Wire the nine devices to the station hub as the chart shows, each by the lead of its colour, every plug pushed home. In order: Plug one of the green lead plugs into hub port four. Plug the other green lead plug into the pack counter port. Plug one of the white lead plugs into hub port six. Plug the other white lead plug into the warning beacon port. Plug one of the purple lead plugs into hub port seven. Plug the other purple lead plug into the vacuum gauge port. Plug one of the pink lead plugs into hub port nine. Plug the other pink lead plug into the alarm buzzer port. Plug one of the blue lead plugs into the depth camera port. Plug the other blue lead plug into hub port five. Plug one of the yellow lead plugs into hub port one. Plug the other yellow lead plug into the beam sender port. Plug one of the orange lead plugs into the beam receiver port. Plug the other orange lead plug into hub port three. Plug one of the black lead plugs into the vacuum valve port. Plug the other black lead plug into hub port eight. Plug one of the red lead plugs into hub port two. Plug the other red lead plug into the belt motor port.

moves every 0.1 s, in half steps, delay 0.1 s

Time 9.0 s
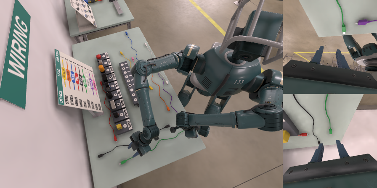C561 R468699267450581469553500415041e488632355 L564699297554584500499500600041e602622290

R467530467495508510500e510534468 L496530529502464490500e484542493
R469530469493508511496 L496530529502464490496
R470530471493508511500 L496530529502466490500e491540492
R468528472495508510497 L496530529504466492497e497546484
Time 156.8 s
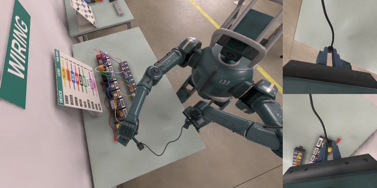C561 R468687289493600505442500419015e499638356 L555703309494600496443500582015e604609267

R526500515487532485500 L487486472490494513500
R526500515487532485500 L487488472489494512500
R524500516486530486500 L485488473491492511500
R526500515486530486500 L484486472491492511500
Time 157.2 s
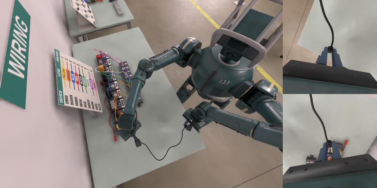C561 R473688292503600496424500435015e490637367 L552700302486598489438500579015e607606267

R527500516484532487500 L487488472491494511500
R527500516483532489500 L487488472490494513500
R526500515483530489500 L487486475490494513500
R524500513483530489500 L488488476491494511500
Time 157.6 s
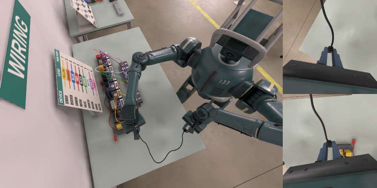C561 R479687295509598481411499454015e483638380 L549698297477596481435500576015e610604268

R522502513482532491500 L488490476491492511500e505486512
R519504513482532491500 L488490476491492511500
R520504512481530493500 L490490479489494512500
R520504512481530496500 L489490481489494512500
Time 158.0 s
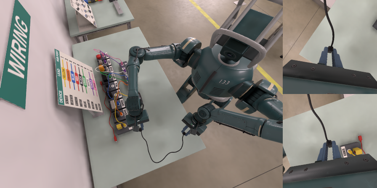C561 R484688298508593463402500479015e479639392 L546695291470591472430499572015e611602270

R520504512481532496500 L489490481489492509500
R519504513481532496500 L490490479489492509500e497504497
R519504513482530497500 L490492479489494509500e499510490
R521504509482530500500 L492492481491494511500e498510491
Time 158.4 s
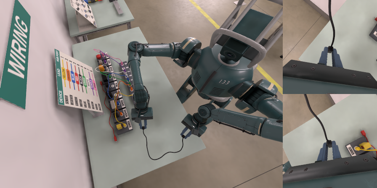C561 R488689301500587451400500500015e477639402 L544694287466587464427500568015e611602269

R519504510480530501500 L489490481489492512500e496502498
R520504512480532501500 L489490481488492510500
R519504513481532503500 L489490481488494510500
R520504512483532504500e501496504 L489490481488494510500
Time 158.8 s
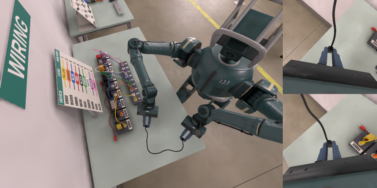C561 R492690303486579440403500524015e477639407 L542691283462581455424500564015e609602270

R519506510484532506500 L492492481489494509500
R519506510482532507500 L489492481489492509500
R519506510482532507500 L489490481489492509500
R518502509484528509500 L490492482488494508500e489506496
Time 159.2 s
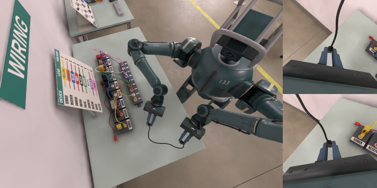C561 R496691305467569436411500546015e477641404 L540689278459574446420500560015e607602271

R516502507485524507500 L494494484490496506500e492514491
R512502505490520506500 L494496487494496505500e494514490
L496496493e498508494
R501500502498504501500 L499498498498498501500e499504498
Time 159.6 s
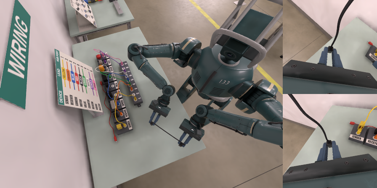C561 R499691306455562436418500558015e477643398 L538688276458570442419500558015e606605269

Le500502500
hold
hold
hold
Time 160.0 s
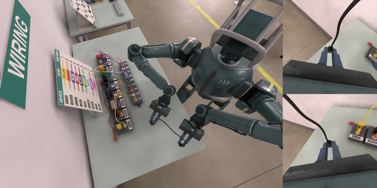C561 R499691307454562436419500558015e477643398 L538688276458569441418500558015e606605269

hold
hold
hold
B500499498
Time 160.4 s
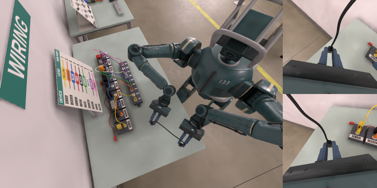C561 R499691307454562436419500558015e477643398 L538688276458569441418500558015e606605269

B499496493
B497491484
B494485474
B493479465
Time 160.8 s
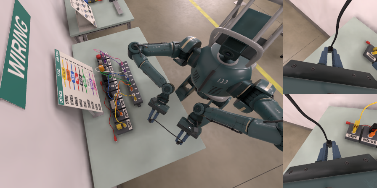C561 R494691315452562439421500562015e477643407 L533688282456569443421500561015e600605272

B491475457
B490472451
B489469446
B488467442
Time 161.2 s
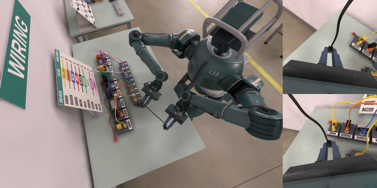C561 R482691343443562446431500573015e478643437 L515688305448569450431500572015e580605286

B487466439
B487465438
B487465439
B488466441
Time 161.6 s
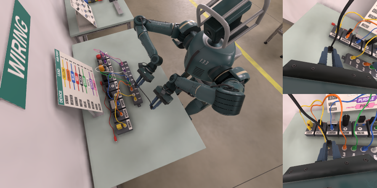C561 R472691381434562457446500584015e486643474 L498688338440569460445500584015e558605307

B489469445
B490471449
B491475457
B492479464
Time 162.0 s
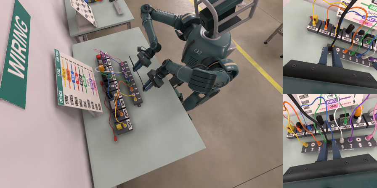C561 R470691414428562468460500591015e498643504 L488688367434569470459500591015e543605327

B494484472
B497490481
B499495491
hold
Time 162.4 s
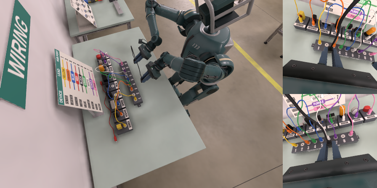C561 R470691427427562473465500594015e504643515 L486688379432569474465500594015e538605335

hold
hold
hold
hold
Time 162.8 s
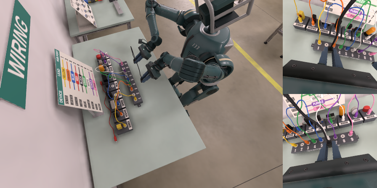C561 R470691426427562473465500594015e504643514 L486688379432569474465500594015e538605335

hold
hold
R487500522 L487500522
R472500545 L472500545
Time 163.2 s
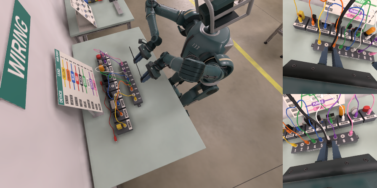C561 R469691428427562473465500594015e505643516 L485688380432569475464500593015e537605337

R457500567 L459502569
R451500578e548504572 L451502581500502500500e460512573
R450500577498500501500e550502565 L441500579e464514572
R452500567 L435500566e471520559
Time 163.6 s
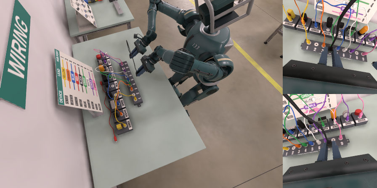C561 R458691446426562472465501594015e514644531 L472689398433569474465501594015e529608351

R461502541 L425502535e476526533
R469502516501502502500 L414500504e481526511
R476504494 L405502481e482528497
R482508479 L403506466e482534491
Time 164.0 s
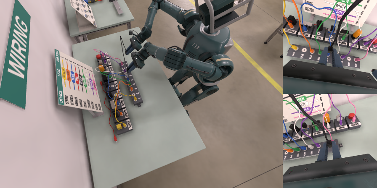C561 R452692449426561473466500594015e516645533 L456689399433569475465500594015e524614356

R483516470 L404518461e479542494
R480524464 L409534464e475552498
R478536461 L418550468e468574493
R475546461 L427562470e471580496
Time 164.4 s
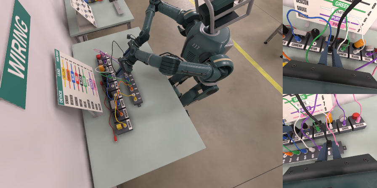C561 R448697441426561473466500594015e510647526 L437696392433569475465500594015e518626355

R474544469 L444560474
R479534481 L460546484
R488520492 L478526490e492534499
hold
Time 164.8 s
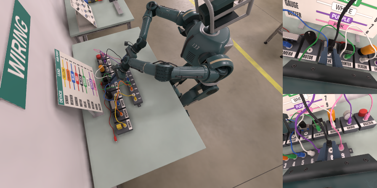C561 R443705437426561473466500594015e506651520 L427706389432569475466500594015e515637356

hold
hold
L500500500
hold
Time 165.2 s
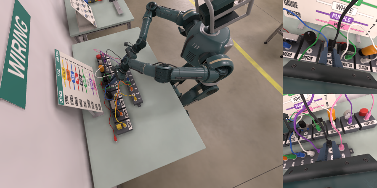C561 R443705437426561473466500594015e506651520 L427706388432569475465500594015e515637356

L502500499
hold
hold
hold
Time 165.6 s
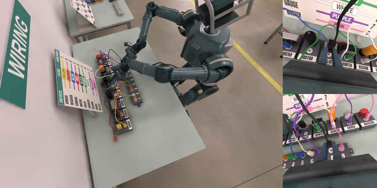C561 R443705437426561473466500594015e506651520 L428706388432569475465500594015e515637356

hold
hold
hold
hold
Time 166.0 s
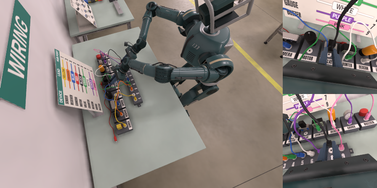C561 R443705437426561473466500594015e506651520 L428706388432569475465500594015e515637356

hold
hold
R502510499 L498512501
R503520497500500497500 L498522504
R503530495 L497532505499500498500
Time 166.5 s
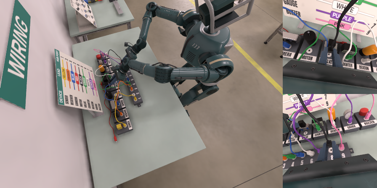C561 R443707437426562473466500594015e506653520 L427708389432569475465500594015e514639356

R503534495502500499500 L497536505
R503530495 L497532505500500497500
R503524497502500499500e496508493 L500526506
R502518499e496502493 L500520503
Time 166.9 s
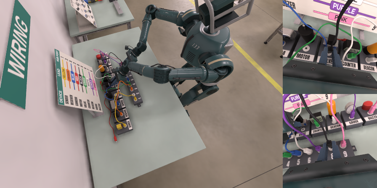C561 R444713436427563474466499594015e505656518 L427715390433570475465501594015e513644359

R500516500 L500516500e497520497
R500518500 L499514498e499520493
R500518500 L500518500e499520496
R501520502 L500524500
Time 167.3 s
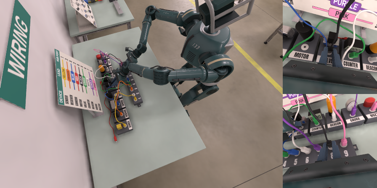C561 R444716435426562474466499594015e505657517 L427717390433570475465501594015e513647358

R501524502 L500528500
R501528502 L499530498
R501530502 L499534498
hold
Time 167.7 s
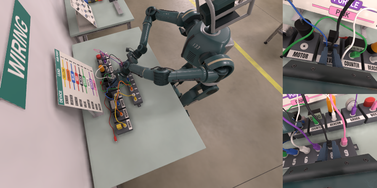C561 R444718435425561474466499594015e505659517 L427719390432569474465501594015e513649358

hold
hold
hold
R501512502 L499516498
R501504502 L499506498
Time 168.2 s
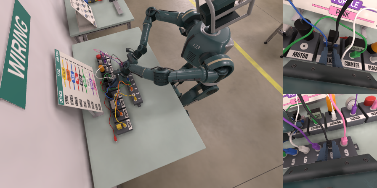C561 R444718435425561474466499594015e505659517 L427719390432569474465501594015e513649358

R501502502 L499504498
R501500502500500497515 L499502498500500497515
hold
hold
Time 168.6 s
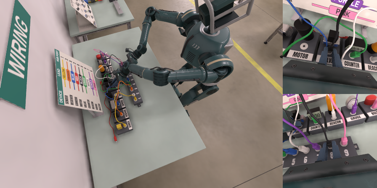C561 R444718436427563474466500594028e505659517 L427719390433570475465501594024e513648358

hold
R501498502 L504498502
R516486507 L516482507
R534470516e512478524 L534462513
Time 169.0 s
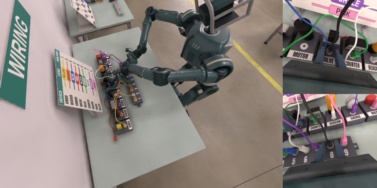C561 R446717436427563474466500594030e505658518 L428718390434570475465501594030e513647357

R547454528 L552444521
R549448537 L566434525
R542452540 L576434528
R532460538 L580440529e517442489
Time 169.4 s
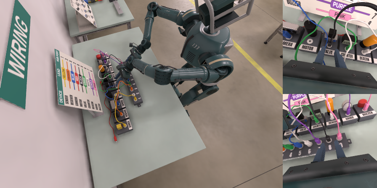C561 R455708442427563474466500594030e512652528 L440706395433570475466501594030e516635353

R521468534 L587452531e517446496
R515474530502500499500 L594462531e516454497
R514478522502496496500 L596472521502502496500e517462489
R517482517504492492500 L592480506502508493500e519468473
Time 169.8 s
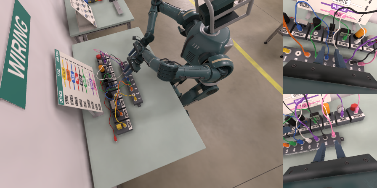C561 R460701449427563474465499594030e518649535 L459696401433570475466501594030e520624351

R524486513507486484500 L589490485502514487500e527474448
R531488508510482478500 L585498467506518482500e535480426
R532490504512478477500 L580502456506522479500
R534490503513476476500 L581504450503524476500
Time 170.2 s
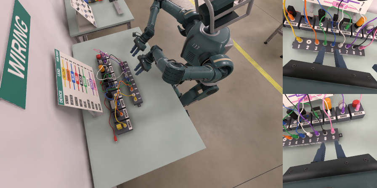C561 R465697452439574470455499589030e522644538 L478694397438577485477500597030e527620336

R537490503515476474500 L581506450503524476500
R535490504516476476500 L578506453502522477500
R528494502513480481500 L566506460502520480500e552502435
R521496500511486485500 L549504469501516486500e545500454
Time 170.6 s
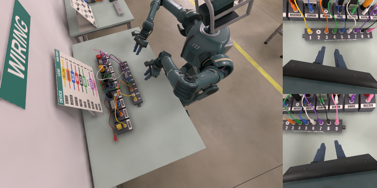C561 R473695452459586469439500579030e523640538 L496695387450587497495500600030e539620319

R511498501506492492500 L525504484501508492500e523502475
hold
L500500500
L500500500
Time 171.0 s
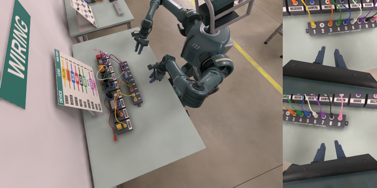C561 R475695452465589470435500576030e522639538 L500695384454589500500500600030e542621316

B500501501
B501503505
B502506514
B503511525
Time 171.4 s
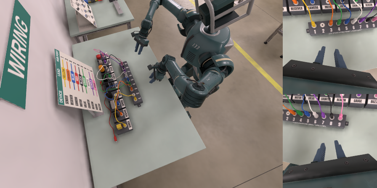C561 R474695449466589470434500575030e520639535 L501695381454589499498500600030e543621313

B505516535
B506521543
B507525552
B507528560
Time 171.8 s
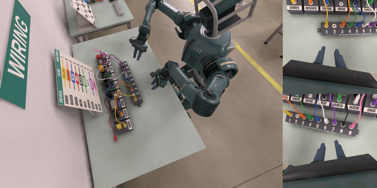C561 R472695429469589466426500568030e506639516 L505695364455589494487500599030e557621299

B508531566
B509534571
B509535575
B509537579
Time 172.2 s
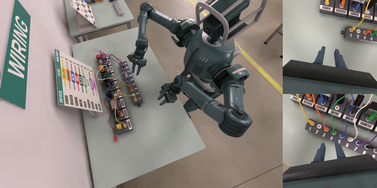C561 R473695389477589461414500551030e488639480 L519695333457589485467500595030e584621279

B509537579
B509538580
B509537578
B509535575
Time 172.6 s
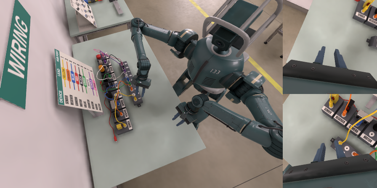C561 R486695339488589456404500526030e477639436 L546695297462589475443499582030e619621264

B509533573
B508531567
B507528560
B507525553
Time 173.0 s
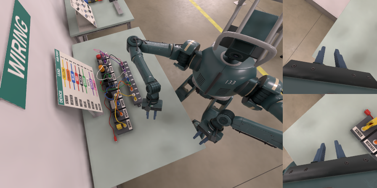C561 R503695308496589455400500508030e476639398 L569695278468589468429499571030e650621259

B506521545
B505516535
B503512525
B502507515
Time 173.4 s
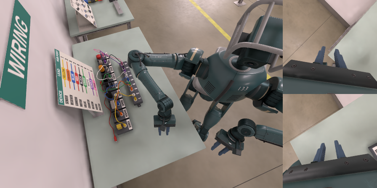C561 R519695288502589455400500495030e479639377 L588695267472589464420499560030e668621258

hold
hold
hold
hold
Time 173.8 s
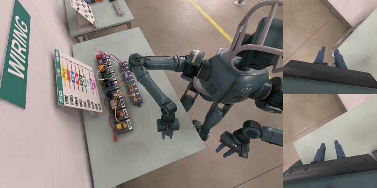C561 R520695287503589454400500494030e480639375 L590695266473589464420500560030e669621258

hold
hold
R496500501
R476494502503498500500 L504500499502504499500
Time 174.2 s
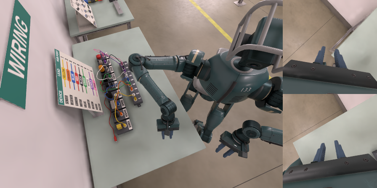C561 R519695287503589454400500494030e480639376 L590695266473589464420500560030e669621258

R450488503508494501500 L507500496505508496500
R423480502511492501500 L512500495506510495500
R405476502513490502497 L515500493508512494500
R398476503513490502500 L518500493509514492500
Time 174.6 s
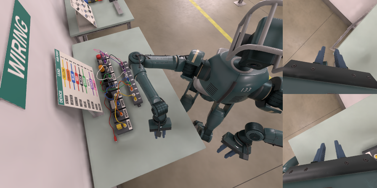C561 R504691288505592462401500488027e479640380 L592695265473591470424500566030e674622259

R396480504515490503500 L518500493508514491500
R395486505514490504500e502492493 L516500494506512492500
R392490505513490502500 L515500493506512492500
R392494505511490504500 L518500493508512494500
